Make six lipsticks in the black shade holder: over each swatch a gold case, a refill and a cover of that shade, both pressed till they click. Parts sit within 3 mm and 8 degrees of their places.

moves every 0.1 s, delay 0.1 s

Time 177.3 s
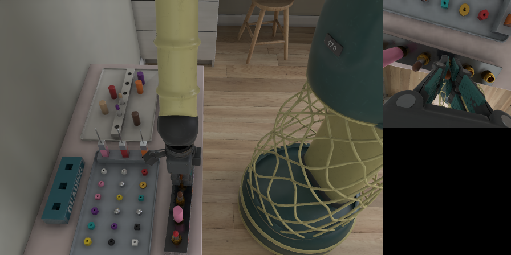C552 R494681349500600500508500600007e502518406

R499502500
R499501500500500500516
hold
hold
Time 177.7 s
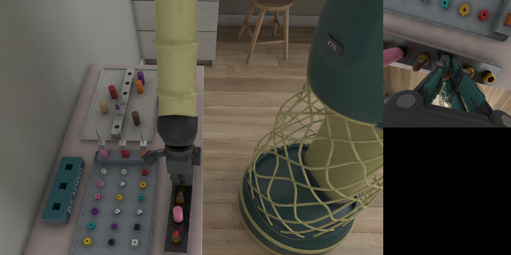C552 R494681349500600500508500600021e502519406

hold
R501497500
R501492500
R500484500
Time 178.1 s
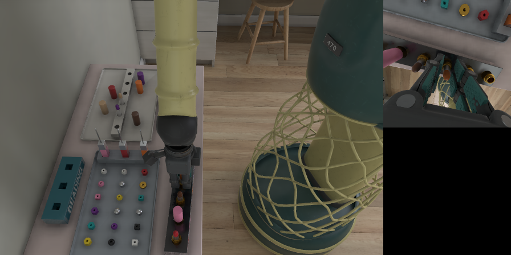C552 R494681349500600500508500600023e502517406

R499470501
R497459504
R491457510e501475535
R485462518e497479541
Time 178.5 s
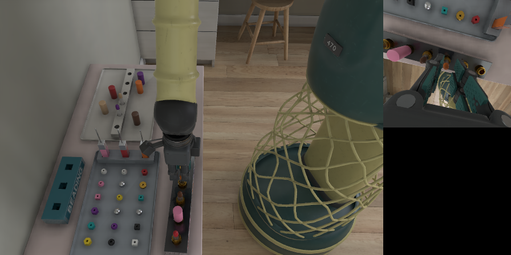C552 R493666350500600500508500600023e504507417

R478471527e493485544
R472479534e490490545
R468486538e488495545
R467493541e488500542
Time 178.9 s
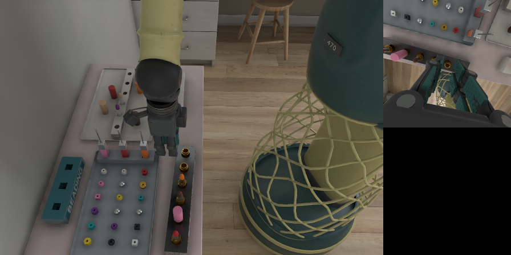C552 R482654363500600500508500600023e501502436

R467498542e488503540
R467500541e489504539
R467500541e490505538
R467500542e491506538
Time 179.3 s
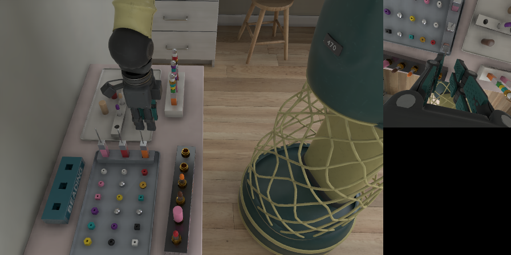C552 R468653381500600500508500600023e496504454

R467501541e492508537
R467503541e492510535
R467508540e492512532
R469514539e490515527
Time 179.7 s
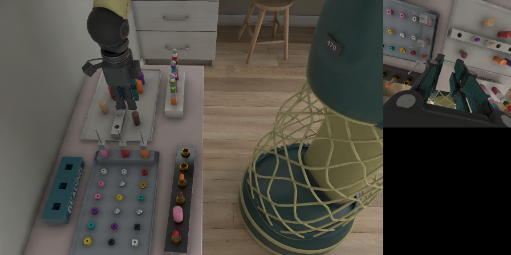C552 R453654399500600500508500600023e492509471

R474522534e488519519
R478529527e487521511
R485534518e486523501
R491534510e487521495
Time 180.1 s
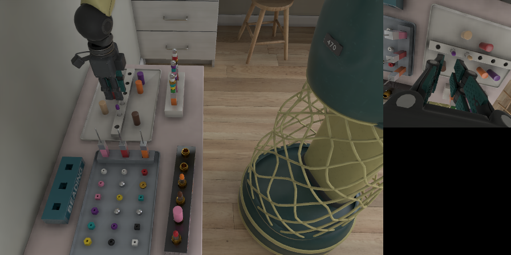C552 R442665413500600500508500600023e486518477

R497525504
R500516501
R501507500
hold
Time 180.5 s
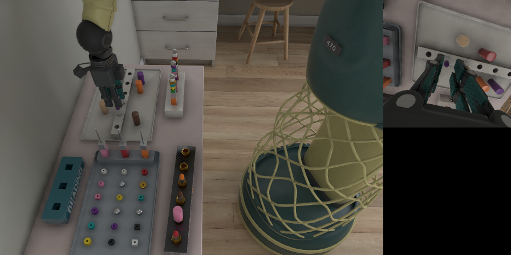C552 R440675415500600500508500600023e483523475

hold
hold
hold
R500499499
hold
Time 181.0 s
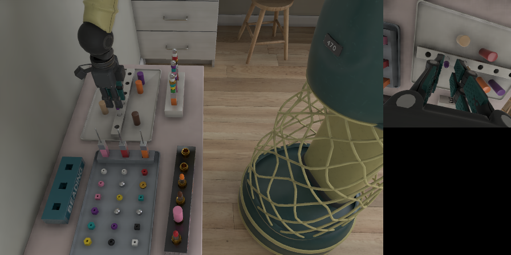C552 R440675415500600500508500600023e483523474

hold
hold
R500506499
R500513500
R501518500
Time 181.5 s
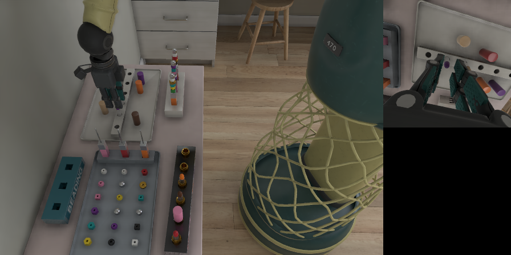C552 R440677415500600500508500600023e482524473

R501519500
R501516500
R500511499
R500507499e497506500
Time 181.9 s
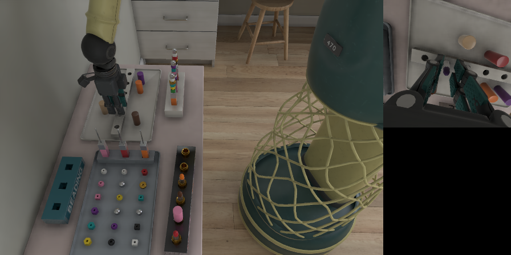C552 R440684415500600500508500600023e480528470

R500503500
hold
hold
R500499499500500500477
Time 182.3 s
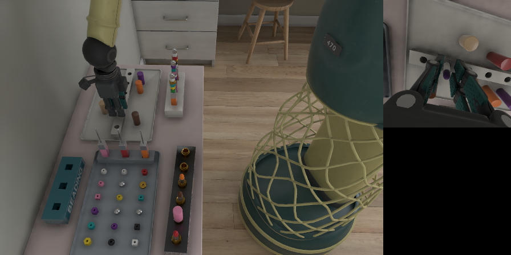C552 R440686415500600500508500600023e479529471

hold
R500500500
hold
R501500500
